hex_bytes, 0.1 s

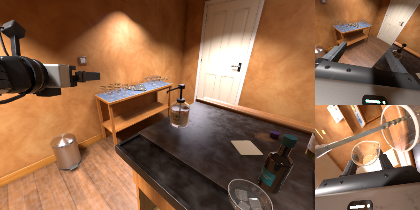R 751 142 312, 76 31 57, -37 93 -1, 53. L -231 86 401, 14 21 97, 99 0 -14, 110. Base. Head 0 24. Camera 387, 0 41 91, 100 0 0

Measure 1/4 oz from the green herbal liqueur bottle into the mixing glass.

7E77FF80378D8567468F9800800800800800800010800800800800800
